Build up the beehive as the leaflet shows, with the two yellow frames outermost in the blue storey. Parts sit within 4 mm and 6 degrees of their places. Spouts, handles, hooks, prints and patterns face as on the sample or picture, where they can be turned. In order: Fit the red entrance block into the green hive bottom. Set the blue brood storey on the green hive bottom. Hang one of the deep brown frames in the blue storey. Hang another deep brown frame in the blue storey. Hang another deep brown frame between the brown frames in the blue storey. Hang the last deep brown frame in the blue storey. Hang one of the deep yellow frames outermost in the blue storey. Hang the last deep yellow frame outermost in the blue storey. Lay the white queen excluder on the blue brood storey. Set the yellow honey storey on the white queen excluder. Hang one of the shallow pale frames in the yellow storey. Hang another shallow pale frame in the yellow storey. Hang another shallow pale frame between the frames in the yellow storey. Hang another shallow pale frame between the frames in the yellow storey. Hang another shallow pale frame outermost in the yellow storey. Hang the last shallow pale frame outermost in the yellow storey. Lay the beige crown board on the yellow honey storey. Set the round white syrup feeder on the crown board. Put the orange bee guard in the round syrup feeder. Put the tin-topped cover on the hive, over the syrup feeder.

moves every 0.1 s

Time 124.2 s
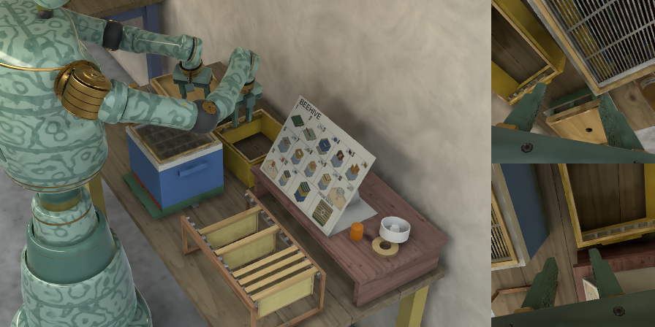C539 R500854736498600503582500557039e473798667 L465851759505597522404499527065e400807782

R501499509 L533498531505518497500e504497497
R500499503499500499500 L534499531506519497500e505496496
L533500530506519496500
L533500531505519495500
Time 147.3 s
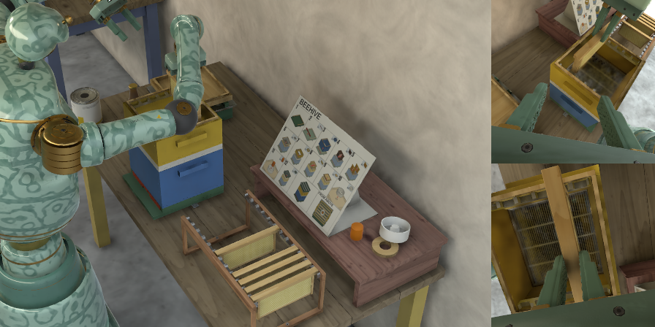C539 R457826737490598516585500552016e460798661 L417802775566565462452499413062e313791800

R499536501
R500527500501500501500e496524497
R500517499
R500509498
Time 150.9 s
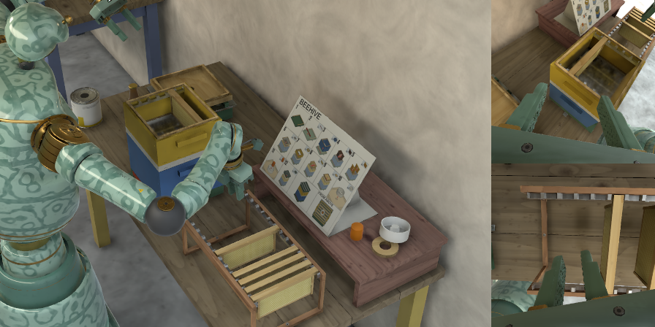C539 R498851645512599512569500428020e456803575 L417802775566565462451499413062e313791800

R518516457500518499500
R514512467499514500500
R509508478499509500500
R505503490
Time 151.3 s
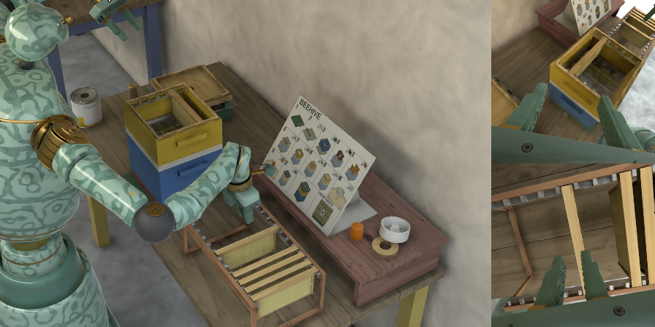C539 R504857630514599509553500415020e452801569 L417802775566565462452499413062e313791800

R501501497500501500500
hold
hold
hold
R500505500
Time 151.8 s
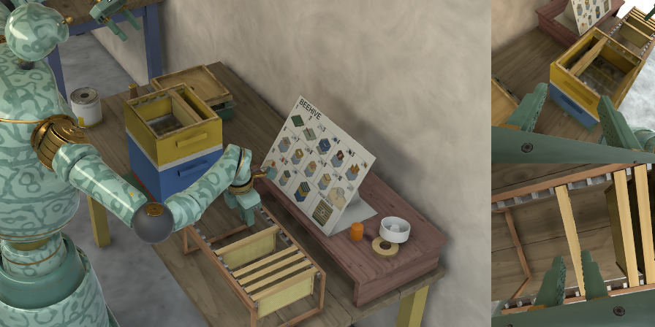C539 R505857630514599509552500415020e451801568 L417802775566565462451499413062e313791800

R500514500
R499526500
R499534500500501499500
R499534500
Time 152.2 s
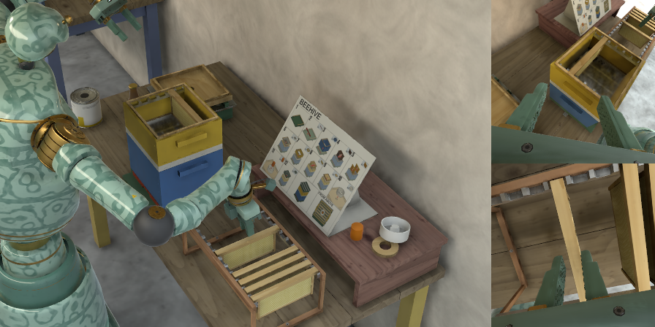C539 R505869630515599508552499414020e451804569 L417802775566565462451499413062e313791800

R500528500
R500520500
R499514500
R499507500
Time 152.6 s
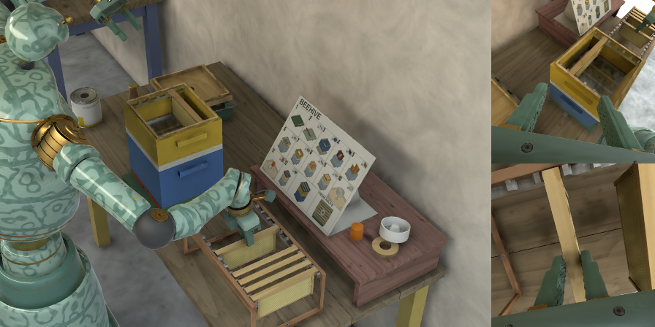C539 R505877630515599508552499414020e452808570 L417802775566565462451499413062e313791800

hold
R500500500
R500500500500500500480
hold
hold
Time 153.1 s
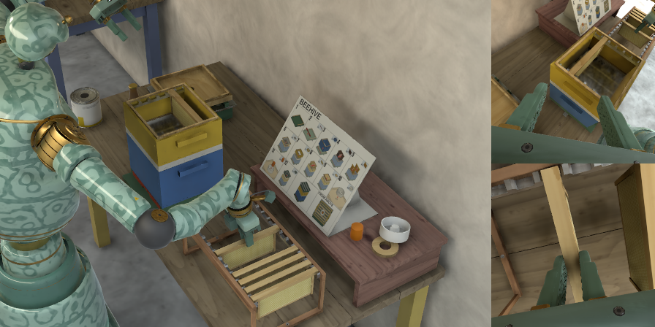C539 R505877630515599508552499414016e452808570 L417802775566565462451499413062e313791800

hold
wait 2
R500491499
R500480499
R500464500
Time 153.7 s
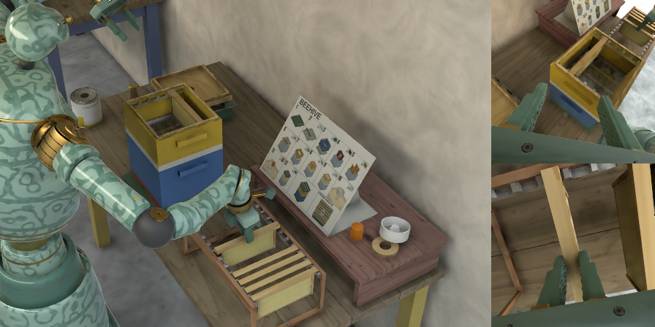C539 R505872630515599508552499414016e451807570 L417802775566565462451499413062e313791800

R499452501
R498445503500498500500
R496444506500496500500
R489447515500493500500
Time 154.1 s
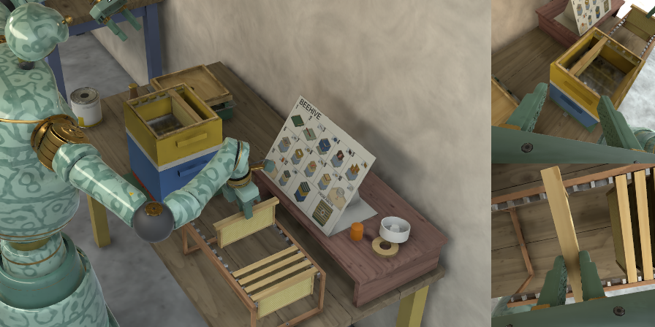C539 R503850631515598509555499416016e452800568 L417802775566565462451499413062e313791800

R482453525500489501500
R476460534500484501500
R473466538500482500500
R472468540500481500500
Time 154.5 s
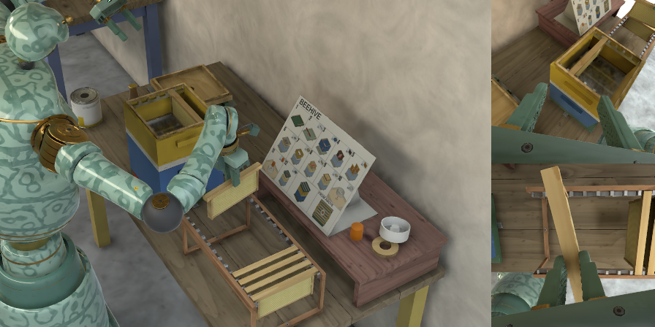C539 R493834645513598512572499431016e456798574 L417802775566565462452499413062e313791800

R472470541500481500500
R471472542501480501500
R471474541501480501500
R470478541500480500500
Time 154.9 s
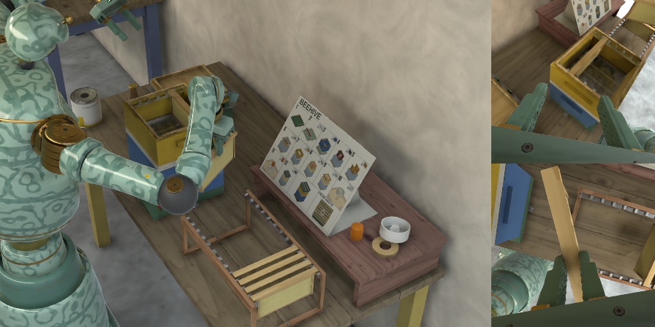C539 R482823662509598515589499454016e464796586 L417802775566565462452499413062e313791800

R470482541500481500500
R471486541501481500500
R472489541501480500500
R471493541500480500500e510500543
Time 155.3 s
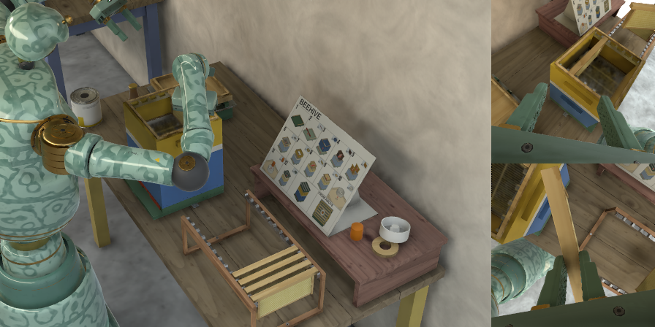C539 R470818680504599517598499481016e470792602 L417802775566565462452499413062e313791800

R471496541500481500500
R471499541501481501500
R471499541501481501500
R470500540501481500500e499505546
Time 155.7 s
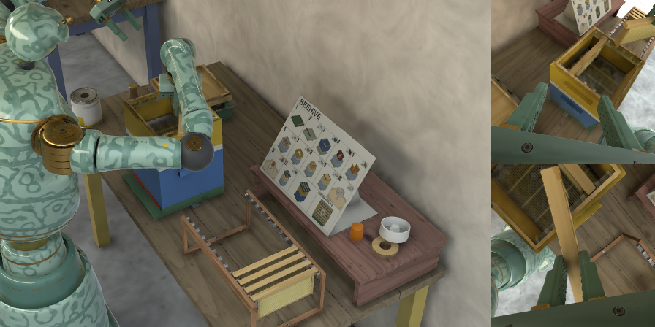C539 R459817695499599517600500505016e472793621 L417802775566565462452499413062e313791800

R471499541501480500500e496505548
R471500541500480500500e493505547
R471499540500481500500e489504547
R471499539501481500500e486505546
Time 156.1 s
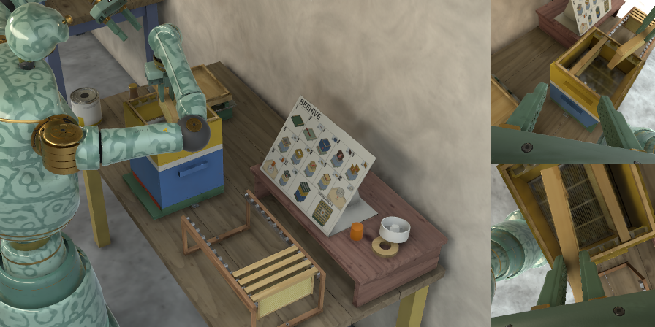C539 R445817714494599516593500536016e469794641 L417802775566565462452499413062e313791800

R473499537501482500500e485505542
R480500529501486500500
R487500519501492500500
R494499509501496500500
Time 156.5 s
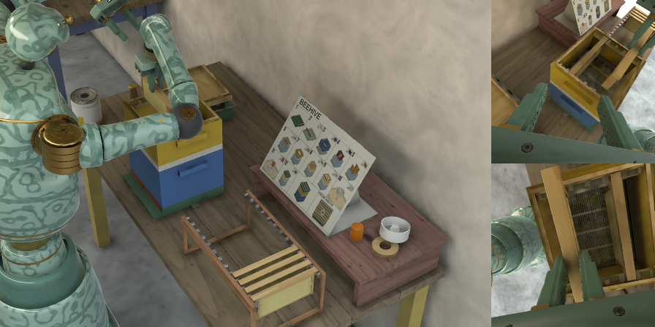C539 R438817725491599515585500552016e464795655 L417802775566565462452499413062e313792800

R498499502
hold
hold
hold
R500504499500500499500
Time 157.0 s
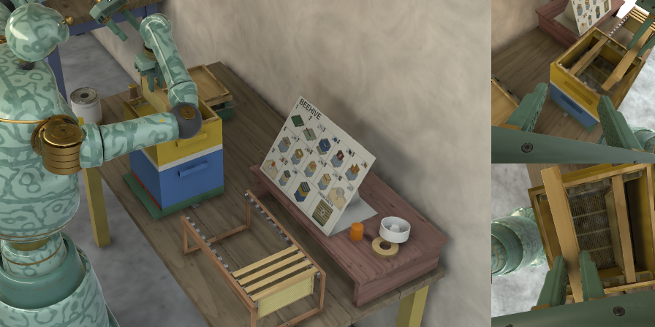C539 R438817726491598515585499553016e464796656 L417802775566565462451499413062e313792800

R500511499499500499500
R500523499499501499500
R500531499498501499500e496526499
R500536498498501498500
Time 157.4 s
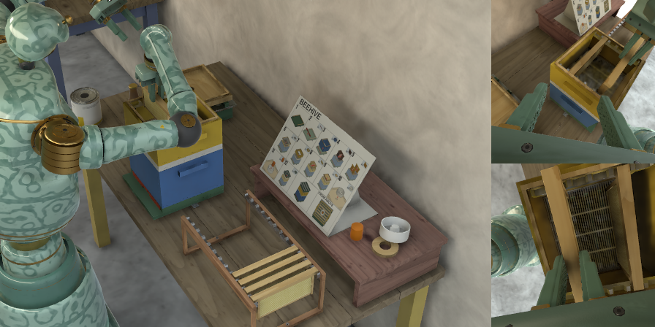C539 R438828725493599513585499552016e463802656 L417802775566565462451499413062e313791800

R500535498
R500527499499500499500
R500516499
R499509501
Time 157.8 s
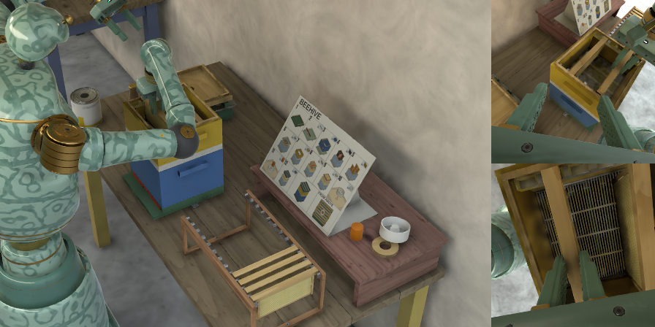C539 R438838725494599512586499552016e461811655 L417802775566565462452499413062e313791800

R498506502
R499508501502500501500
R500510499504500502510e496521494
R501508499503500502504
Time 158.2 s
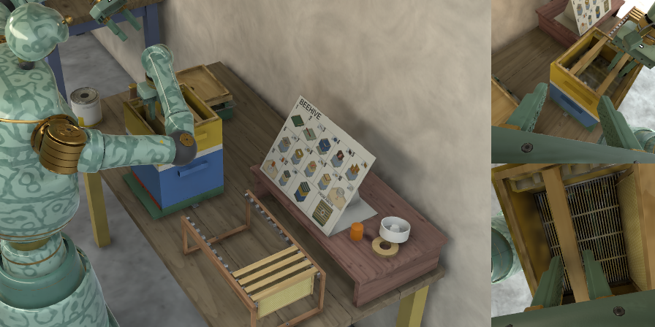C539 R438842725493599515586499552022e460816654 L417802775566565462452499413062e313791800

hold
hold
hold
R499499499
hold
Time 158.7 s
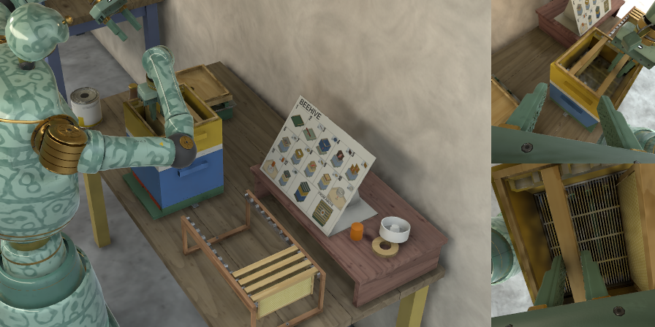C539 R438842725492599515586499552020e459818653 L417802775566565462451499413062e313791800

hold
hold
R501492499
R503483496500502500500
R510475485500506500500
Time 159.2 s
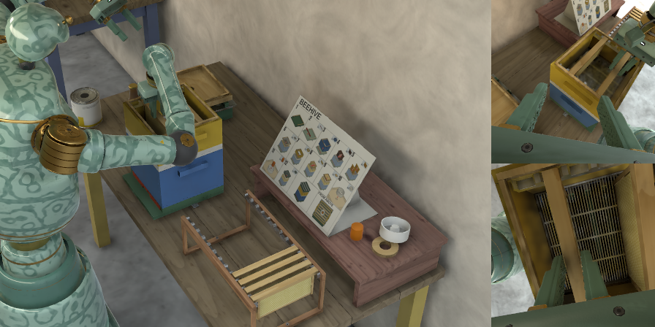C539 R439839725492599515586499551020e461815653 L417802775566565462451499413062e313792800

R518473472500511500500
R526478461500515500500e520481460
R530486455500517500500e517488452
R532493453500518500500e513492448
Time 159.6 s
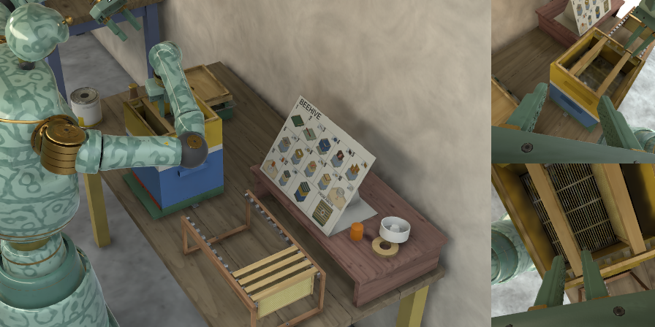C539 R448830711496598517594498534020e468807638 L417802775566564462451499413062e313791800

R532498452499519500500e509494446
R532501452499519501500e504497447
R532504452499518500500e500500447
R532507453499518500500e496501448
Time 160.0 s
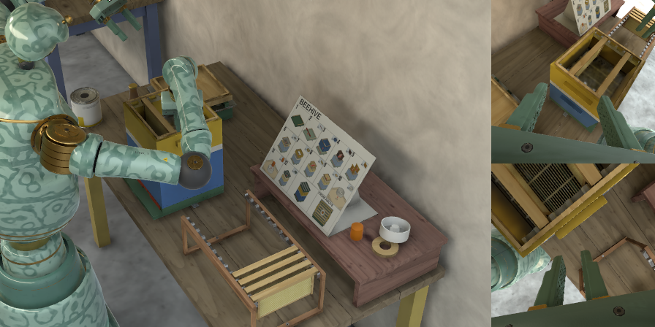C539 R462830691500598518600499507020e471805616 L417802775566564462451499413062e313791800

R532509453499518500500e493502450
R531510453500518500500e489504451
R531513454500518500500e486505454
R531514454499518500500e484503458
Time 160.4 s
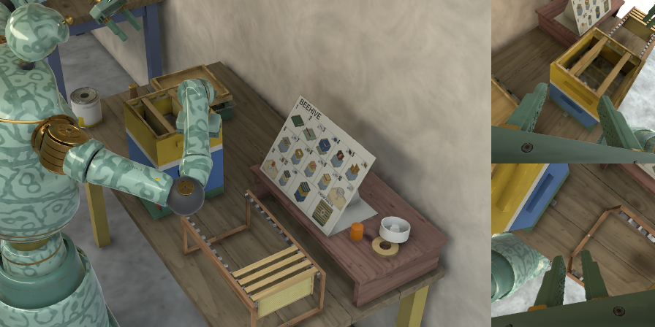C539 R475835672504598517598499481020e466807595 L417802775566565462451499413062e313792800

R530515454499518500500
R530516455500517500500
R530517455500517500500
R530516455499518499500
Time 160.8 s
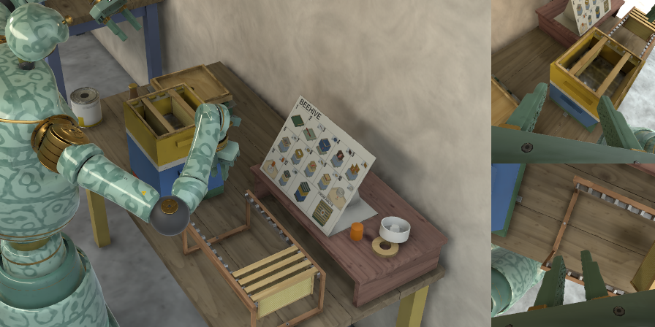C539 R487841653508598516590500457020e458807579 L417802775566565462451499413062e313791800

R530516454499518499500
R530516455500518500500
R530516455500517500500
R530515455500517499500
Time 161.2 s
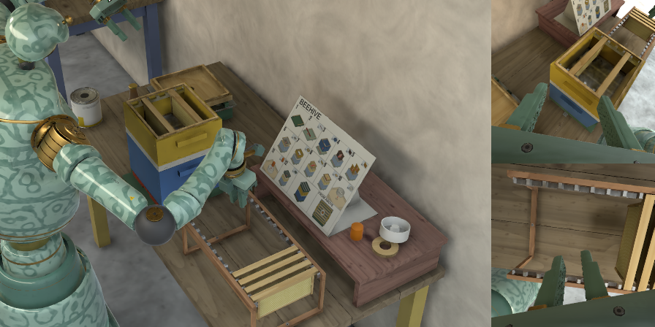C539 R500848634511599513577500436020e452804569 L417802775566565462451499413062e313791800

R530515454500517499500
R529515455500517500500
R527515459500516500500
R521511469499513500500
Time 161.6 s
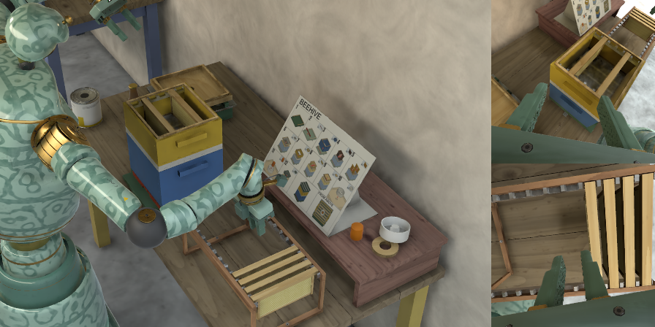C539 R512855616514598510559500419020e448802565 L417802775566565462451499413062e313791800

R513507479499509499500
R506503490
hold
R500500500500500500500
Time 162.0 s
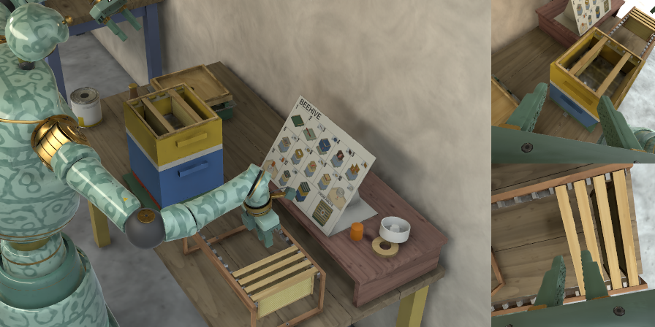C539 R516857610515598509552500415020e448802565 L417802775566565462452499413062e313791800

hold
hold
R500505500
R500514500
R500527501
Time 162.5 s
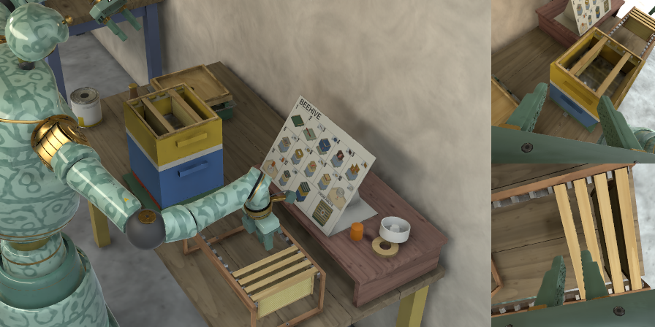C539 R516860610515598509552499415020e448803565 L417802775566565462451499413062e313791800

R500535501500500501500
R500534501
R500527501
R499521500
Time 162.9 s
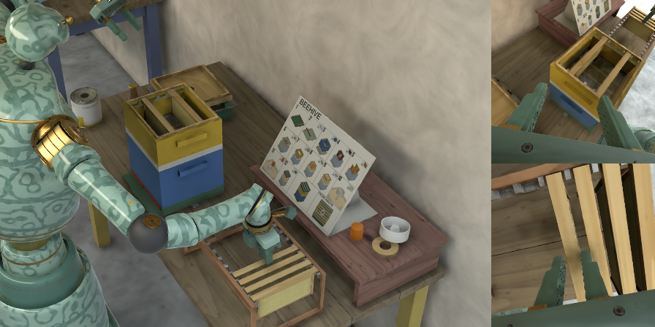C539 R517874611514599509552500415020e448808567 L417802775566565462451499413062e313791800

R499515500
R499508500
hold
hold
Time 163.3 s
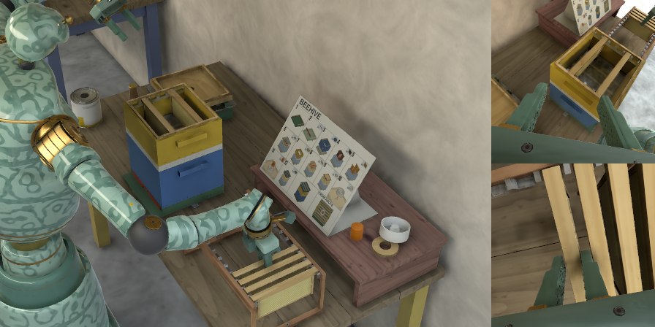C539 R516877611514599509552500415020e448810568 L417802775566565462451499413062e313791800

R500499499500500500480
hold
hold
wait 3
R500491500
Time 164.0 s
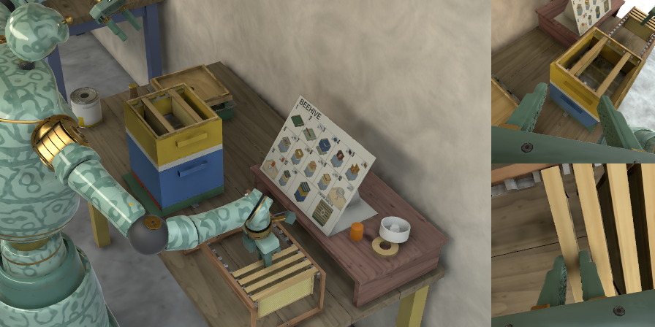C539 R517877610514599509552500415016e448810568 L417802775566565462451499413062e313791800

R500480500
R500464500
R499453501
R498445503500499500500
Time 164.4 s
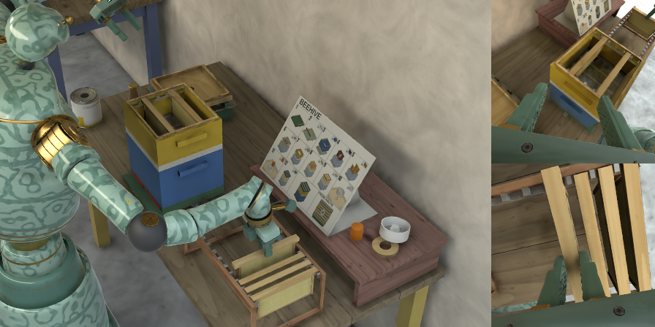C539 R516864610514599509552500415016e448805566 L417802775566565462451499413062e313791800

R496444507500497500500
R490448517500493500500
R485455529500490500500
R480463538500487500500
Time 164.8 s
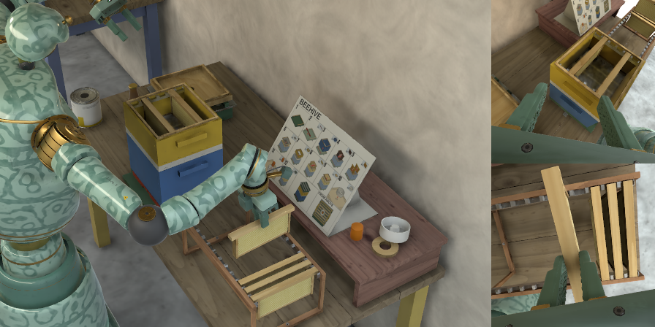C539 R513843617514599509559499419016e450800566 L417802775566565462451499413062e313791800

R477469543500484500500
R476472545500483500500
R475473546500483501500
R475474546500483501500
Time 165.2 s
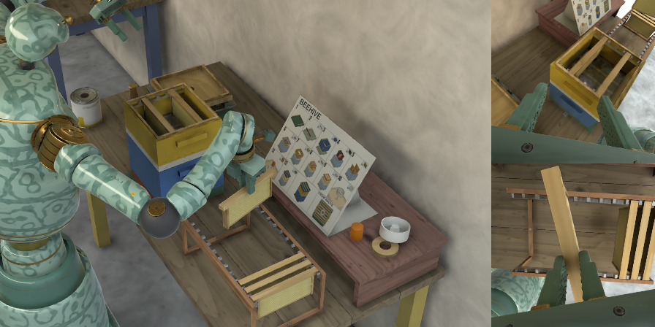C539 R503831635512599512576499435016e456801574 L417802775566565462452499413062e313791800

R475474546501483500500
R475476546501483500500
R475479547500483500500
R474483548500483500500
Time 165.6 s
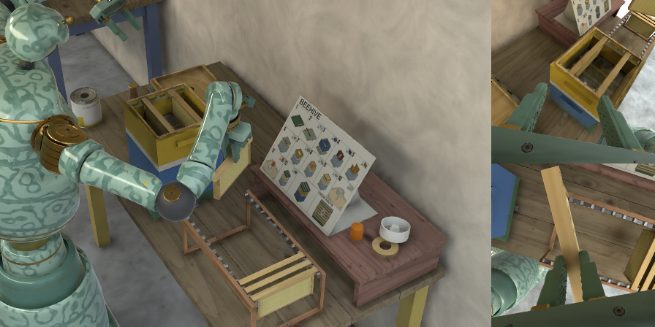C539 R493822654508599514590499456016e464799586 L417802775566565462452499413062e313791800

R473486549500482500500e517497541
R473490549500481501500e515498543
R473493550501481501500e512493541
R473496550501482500500
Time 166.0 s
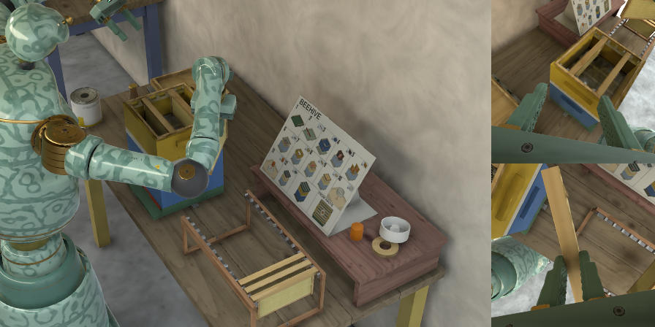C539 R482817675504599515598499481016e470796603 L417802775566565462452499413062e313791800

R473498550501482500500
R473500550501482500500
R473500550501482500500e501503550
R472499550500482500500e497504552
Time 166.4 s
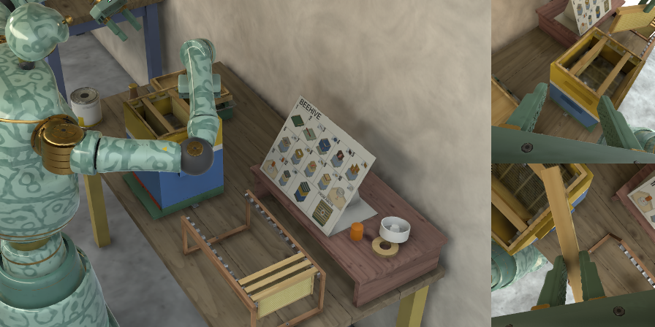C539 R471817696500599516600499507016e472795623 L417802775566565462452499413062e313791800

R472499550500481500500e494500551
R473499550501481500500e491496549
R473500550501482500500
R474500549501483500500
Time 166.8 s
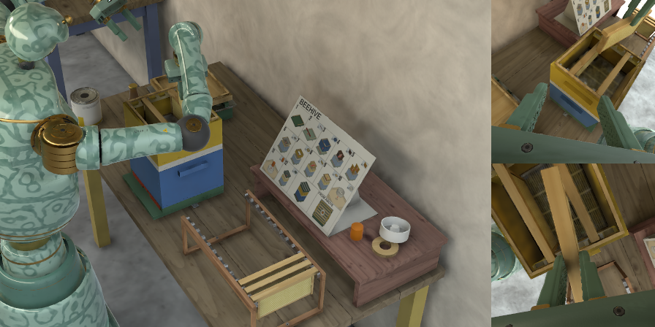C539 R459817717495599515594500534016e468794644 L417802775566565462452499413062e313791800

R475500546501483500500
R481499535501487500500
R488499523501492499500e487504524
R495499511501496500500
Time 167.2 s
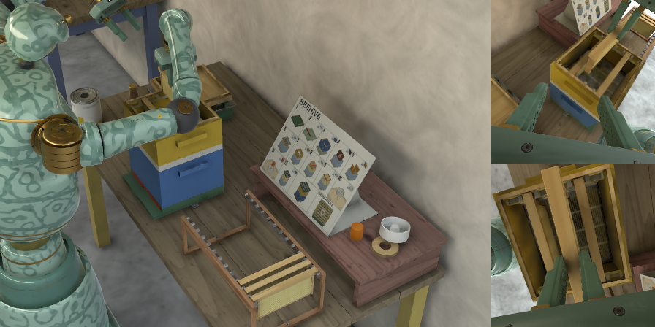C539 R451817733493599514586499551016e461794660 L417802775566565462452499413062e313791800

R498500503
hold
hold
hold
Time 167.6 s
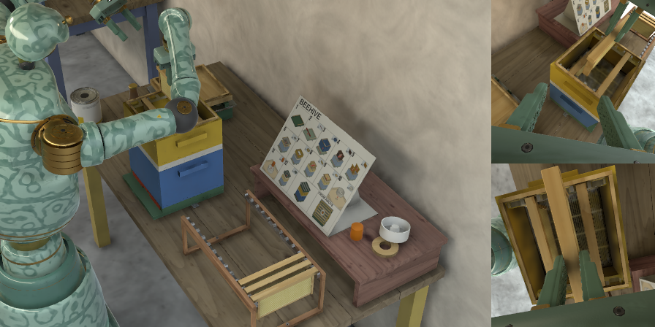C539 R451817733492599514585499552016e461795661 L417802775566565462451499413062e313791800

hold
R500504499501500500500
R500511499
R500522500501500501500
